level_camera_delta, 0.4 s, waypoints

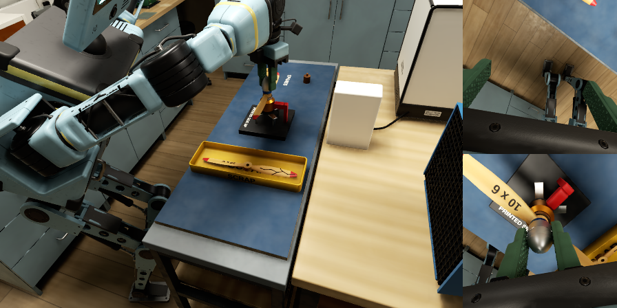R 64 427 758, 1 100 0, 59 -1 -81, 28. L -40 304 1051, 0 100 0, 2 0 -100, 110. Base. Camera 577, -6 67 74, 100 9 0

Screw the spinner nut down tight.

R499500500501608500472 L500500500 B500500500
